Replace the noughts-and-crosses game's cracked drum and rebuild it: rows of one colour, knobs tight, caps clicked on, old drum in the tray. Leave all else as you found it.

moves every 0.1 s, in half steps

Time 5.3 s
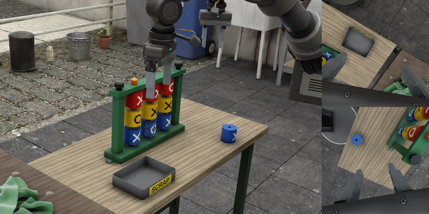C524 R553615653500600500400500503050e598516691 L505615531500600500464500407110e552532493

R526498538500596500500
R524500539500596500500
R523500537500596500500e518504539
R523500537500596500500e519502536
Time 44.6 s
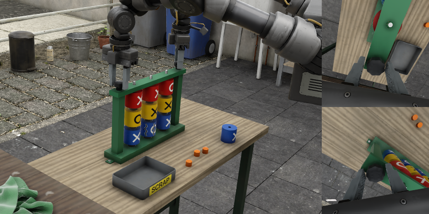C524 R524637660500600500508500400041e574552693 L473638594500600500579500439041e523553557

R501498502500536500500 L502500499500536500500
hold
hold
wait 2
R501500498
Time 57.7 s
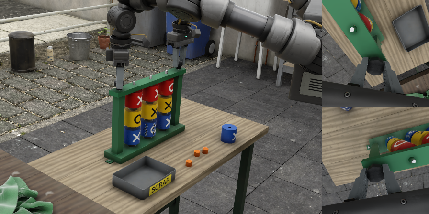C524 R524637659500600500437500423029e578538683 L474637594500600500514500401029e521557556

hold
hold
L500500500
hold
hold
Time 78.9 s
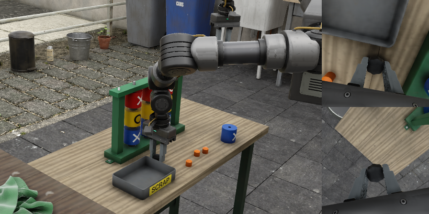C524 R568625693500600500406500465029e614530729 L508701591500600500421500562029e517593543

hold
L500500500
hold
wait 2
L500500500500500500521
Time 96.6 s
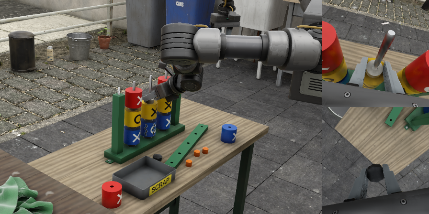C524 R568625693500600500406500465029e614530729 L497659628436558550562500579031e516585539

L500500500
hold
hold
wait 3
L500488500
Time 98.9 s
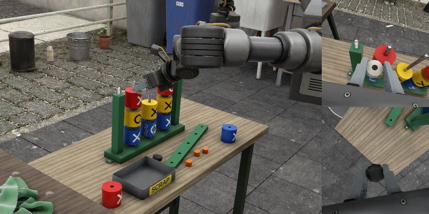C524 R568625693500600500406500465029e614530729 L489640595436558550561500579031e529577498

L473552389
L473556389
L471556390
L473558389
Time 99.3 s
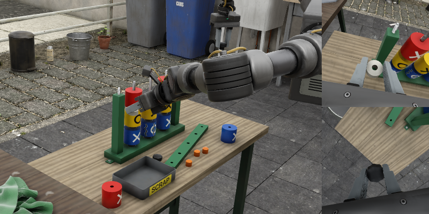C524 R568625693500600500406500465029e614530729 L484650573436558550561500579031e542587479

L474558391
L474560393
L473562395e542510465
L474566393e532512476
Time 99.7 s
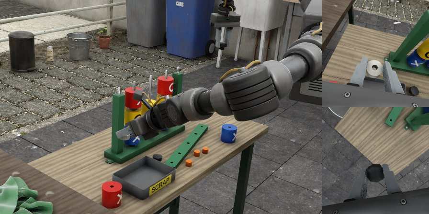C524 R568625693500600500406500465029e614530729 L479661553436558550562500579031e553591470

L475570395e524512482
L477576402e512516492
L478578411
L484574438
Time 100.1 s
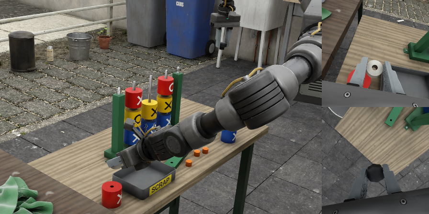C524 R568624693500600500406500465029e614530729 L475675534436557550562500579031e556594468

L491568463
L496548487
L501530496
L500512500
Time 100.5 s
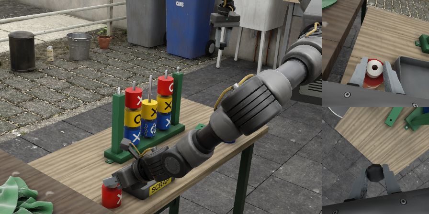C524 R568625693500600500406500465029e614530729 L474686529436558550562500579031e553598471

hold
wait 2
L500500500500500500521
hold
hold
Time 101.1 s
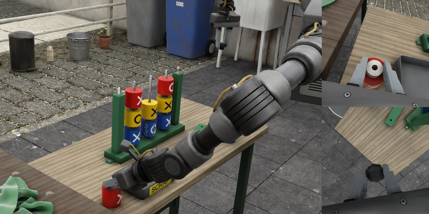C524 R568625693500600500406500465029e614530729 L474686529435558550561500579036e553598471

hold
hold
hold
L505492496
L514480490
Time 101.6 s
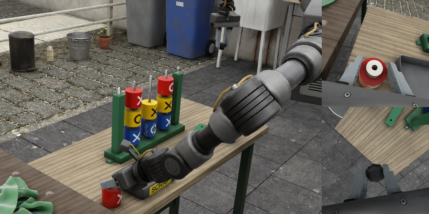C524 R568625693500600500406500465029e614530729 L474686529436558550562500579052e553598471

L523468487
L528464490
L533466513
L537468547
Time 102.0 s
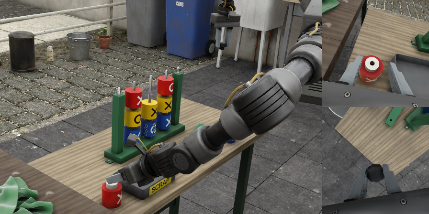C524 R568625693500600500406500465029e614530729 L479680528435558550561500579052e559595466

L542472584
L543476604
L545478616
L545480618
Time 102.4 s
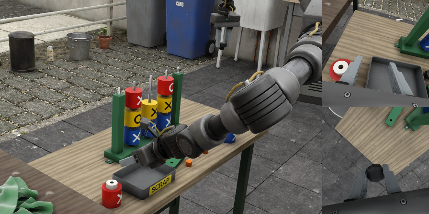C524 R568625693500600500406500465029e614530729 L487675546435558550561500579052e556595468

L545480618500500500521
L544480620e441514553
L542482619e434516566
L542482621e432516572
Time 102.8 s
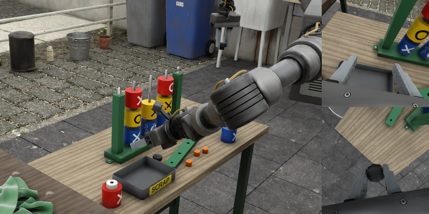C524 R568625693500600500406500465029e614530729 L495671568435558550561500579073e545598477

L542484619e434522580
L540482620e433520591
L538484620e433518603
L535484623e433512618
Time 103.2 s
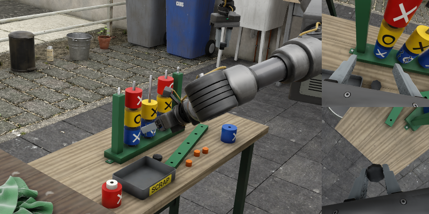C524 R568625693500600500406500465029e614530729 L502668591435558550561500579073e533602494

L529488625e435502632
L521490625e439488645
L506496617e450484640
L488502601
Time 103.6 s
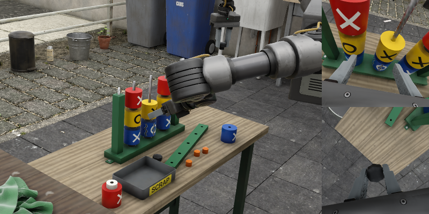C524 R568625693500600500406500465029e614530729 L506666615435557550561500579073e521601520

L471512577
L456516557
L457516538
L467512522
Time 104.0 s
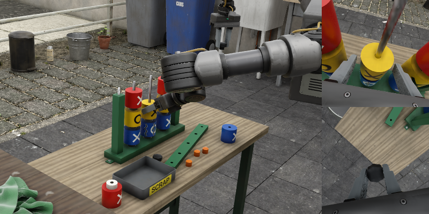C524 R568625693500600500406500465029e614530729 L498669627435558550561500579073e519602533

L484506511500500500472
L495502504
L499500502
hold
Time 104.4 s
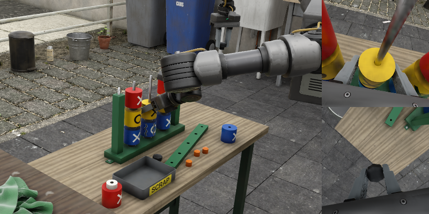C524 R568625693500600500406500465029e614530729 L496670629435558550561500579058e518603534

hold
hold
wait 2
L500486500
L500468500
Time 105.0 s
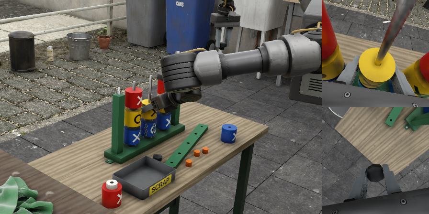C524 R568625693500600500406500465029e614530729 L496670629435558550561500579057e518602534

L500436500e491460498
L500414500e489442505
L500396500e491428513
L501392502500500500500e493418519
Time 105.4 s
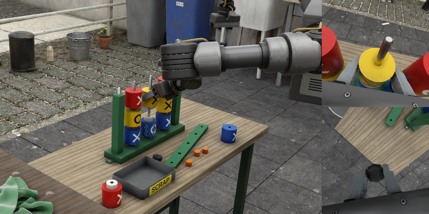C524 R568625693500600500406500465029e614530729 L496655629435558550561500579057e517593535

L501390502e496412520
L500390500e501404518
L500400500
L503412503
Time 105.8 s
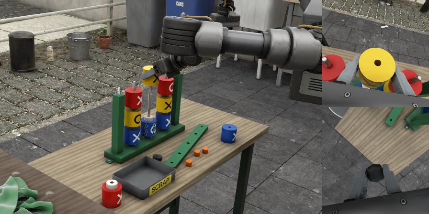C524 R568625693500600500406500465029e614530729 L496635629436557550562500579057e517577538

L519436515500500500500
L541454532500502500500
L568472553500508500500e512446582
L589476569500512500500e524428608
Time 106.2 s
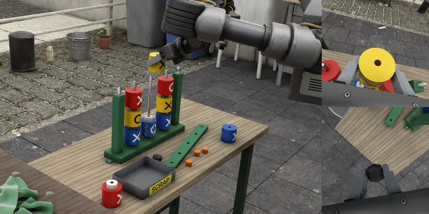C524 R568625693500600500406500465029e614530729 L503625634437558552563500578057e518566547

L603482580500514500500e539412626
L605488579500514500500e548418628
L603500580500516500500e551448623
L601514579500516500500e554466620
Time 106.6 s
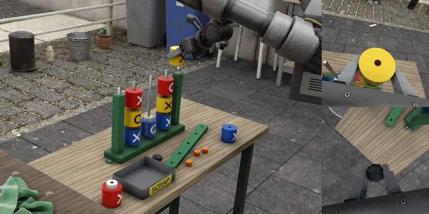C524 R568625693500600500406500465029e614530729 L522623649442557558570500571057e526552571

L592536577500516500500e553490614
L581556576500516500500e543520604
L566580568500516500500e518566580
L551596560500516500500e494604552
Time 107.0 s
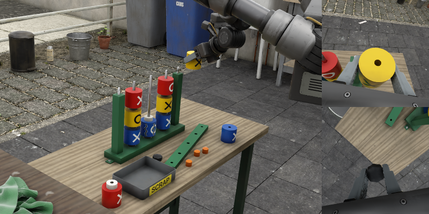C524 R569624693500600500406500465029e614530729 L538633664448557563577500564057e534555591

L535610548500516500500e480622523
L523616541500516500500e475624501
L515622535500516500500e476614488
L509622531502516499500e483594486
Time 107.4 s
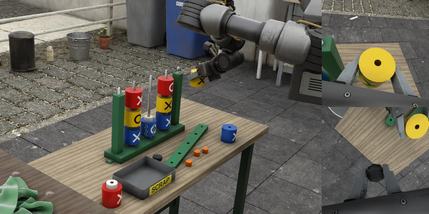C524 R568625693500600500406500465029e614530729 L543655673455558568583500556057e531577594

L504624528502516499500e493584492
L502622527502516499500e495590491
L502622527500516500500e502612487
L503618524500514500500e506626477
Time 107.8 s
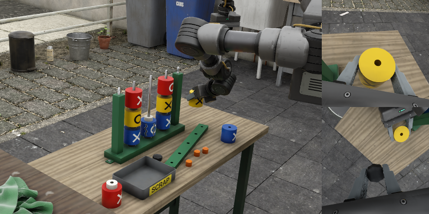C524 R568625693500600500406500465029e614530729 L544678679462558572588500547057e530595593

L501604516500510500500e510620472
L500584508e512604471
L499554502e509570474
L499534498e507548481
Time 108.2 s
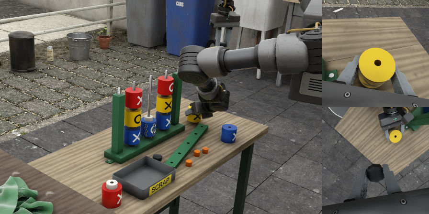C524 R568625693500600500406500465029e614530729 L545695682465558574590500543057e533615589

Le503522491
hold
hold
L499500498500502500500
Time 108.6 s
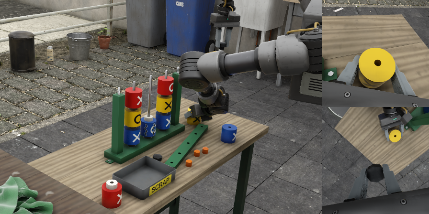C524 R568625693500600500406500465029e614530729 L545697682465558574590500543057e533618588

hold
hold
hold
L500500500500500500516
hold
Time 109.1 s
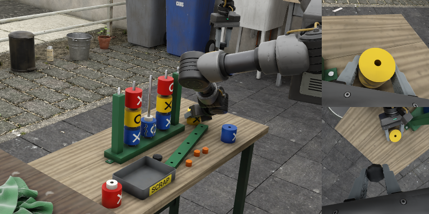C524 R568625693500600500406500465029e614530729 L544697682465558574591500542057e533617588

hold
hold
hold
hold
L503494495e498506492
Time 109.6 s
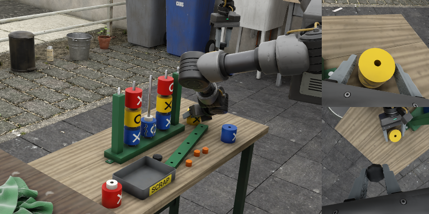C524 R568625693500600500406500465029e614530729 L544697682466558574591500542073e533617588

L506484486e491510476
L512468469500498500500e481502464
L514454450e473486458
L515450431500494500500
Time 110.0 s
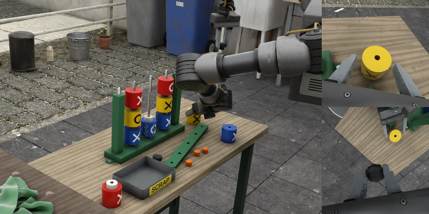C524 R568625693500600500406500465029e614530729 L547690675465558574590500543073e530617582

L507458410500486500500
L490470397500480500500
L466478391500478500500e471484429
L446482395500478500500e475500407
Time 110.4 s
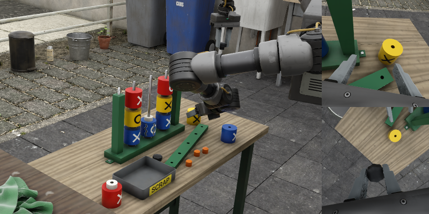C524 R568625693500600500406500465029e614530729 L544684656456558569584500554073e524613570

L430484398500476500500e481520387
L423486402500476500500e492534373
L418488407501476502500e497524378
L413490411501476502500
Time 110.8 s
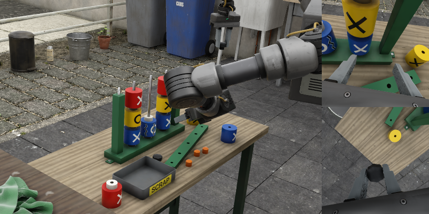C524 R568625693500600500406500465029e614530729 L530682637446558561575500566073e522618547

L410490416502478501500
L405492426502478499500
L400498436500478500500
L405504461500480500500
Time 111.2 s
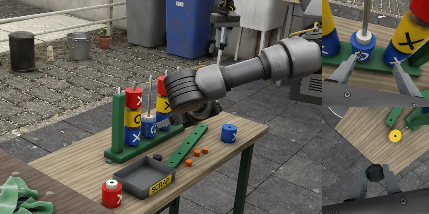C524 R568625693500600500406500465029e614530729 L512681623438557553565500576073e522614531

L416512492
L433516520500494500500
L443518534
L460514533
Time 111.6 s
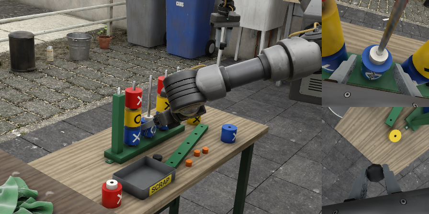C524 R568625693500600500406500465029e614530729 L499684627436557551562500579073e522614531

L473510523
L488506510500500500472
L495502504
hold
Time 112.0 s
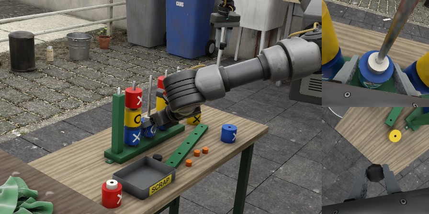C524 R568625693500600500406500465029e614530729 L496685629436557551561500579058e522615534

hold
hold
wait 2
L500484500
L500468500e493476496
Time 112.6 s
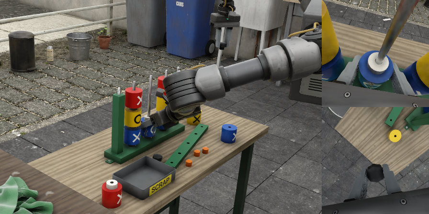C524 R568625693500600500406500465029e614530729 L496685629436558550562500579057e522615534

L498442501e491466490
L500428500e490462488
L500416500
L500414500
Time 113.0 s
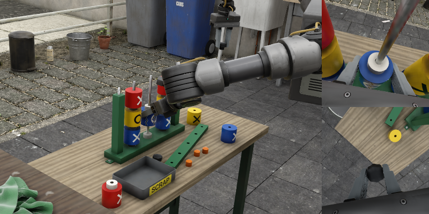C524 R568625693500600500406500465029e614530729 L496672629436557551562500579057e520608532

L500412500
L500414500
L500414500
L500416500e489434520
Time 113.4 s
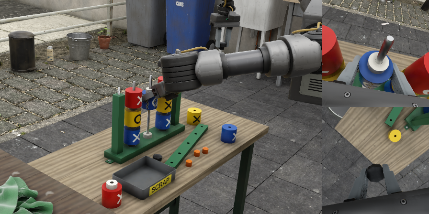C524 R568625693500600500406500465029e614530729 L496656629436557551562499579057e518600532

L500414500
L500414500
L500414500
L500414500
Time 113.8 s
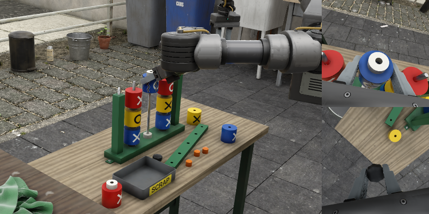C524 R568625693500600500406500465029e614530729 L496642629436557551562499579057e517586535

L500418500
L501428498
L501444481
L500462458500502500500
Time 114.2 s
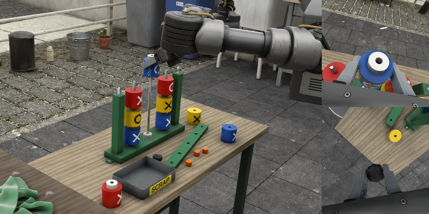C524 R568625693500600500406500465029e614530729 L496626628436557551562500579057e517575536

L499482434500504500500
L498494415500504500500
L499506411500506500500e526518384
L499512411500506500500
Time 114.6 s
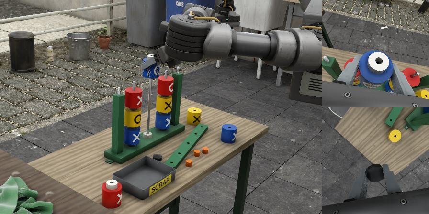C524 R568625693500600500406500465029e614530729 L496624613437558552564500577057e520576519

L500522415500506500500
L499530419500506500500
L499542421500506500500
L499550425500506500500
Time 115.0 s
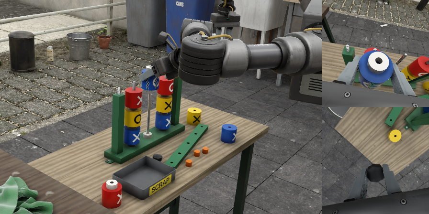C524 R568625693500600500406500465029e614530729 L496630598439558554567500575057e529584498

L500556429500506500500
L500560435500506500500
L501564439501506502500
L501568441501508502500
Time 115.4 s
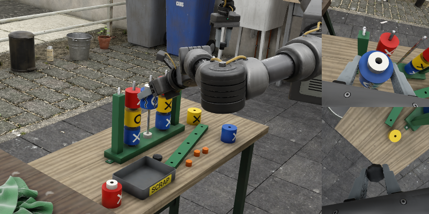C524 R568625693500600500406500465029e614530729 L496641585441558557569500572057e541594482

L500570444500508500500
L499572446500506500500
L500574450500506500500
L502574451500506500500
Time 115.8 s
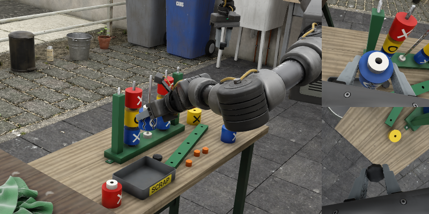C524 R568625693500600500406500465029e614530729 L496655575444558559573500569057e550599473

L502574449500506500500
L502574449500506500500
L500576450500506500500
L499574454e511514495
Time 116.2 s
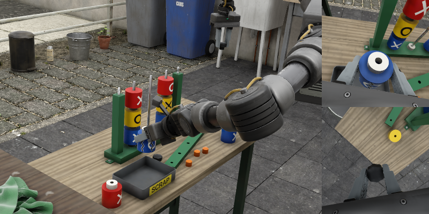C524 R568625693500600500406500465029e614530729 L496669565447558562576500566057e556601469

L500562465500502500500e506512498
L501546477e501510502
L501526489
L501510496
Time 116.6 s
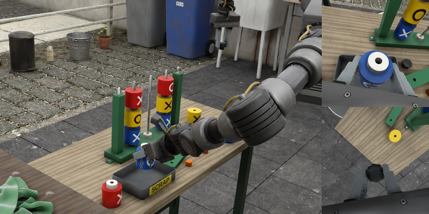C524 R568625693500600500406500465029e614530729 L496679560447558562576500565057e556604469

hold
hold
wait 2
L501496502
hold
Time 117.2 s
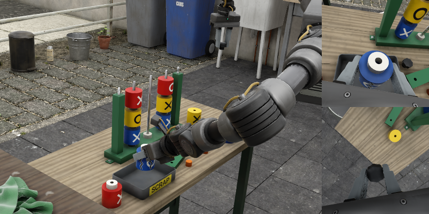C524 R568625693500600500406500465029e614530729 L496679560447558562576500565057e556604469

hold
hold
L500510500501502502500
L500524500
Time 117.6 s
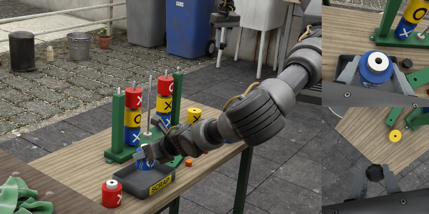C524 R568625693500600500406500465029e614530729 L496680560447558562577500564057e556604470

L502546499
L500558500
L501558498
L500546500
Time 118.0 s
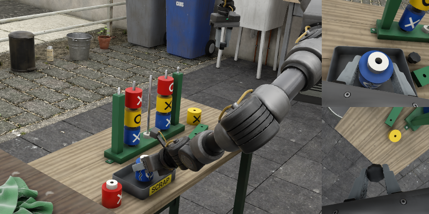C524 R568625693500600500406500465029e614530729 L496690560447557563577500564057e554609472

L502530499
L502518499
L500506500
L500502500
hold
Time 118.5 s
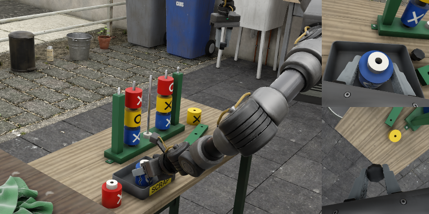C524 R568625693500600500406500465029e614530729 L496694560447557563577500564057e554612474

hold
L500502500500500500516
hold
hold
hold
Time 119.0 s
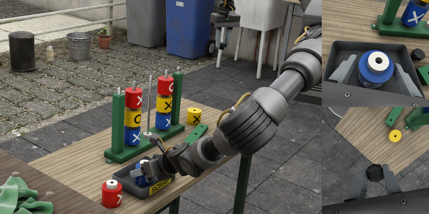C524 R568625693500600500406500465029e614530729 L496694560447557563577500564073e554612474

L505492496
L511482488
L522464477500502500500
L538446466
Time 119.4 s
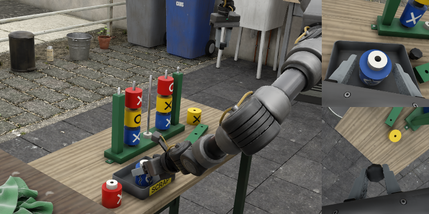C524 R568625693500600500406500465029e614530729 L498691558448557563577500564073e556610471

L554442480500506500500
L567456509500510500500
L576476546502516499500
L582494574502520499500
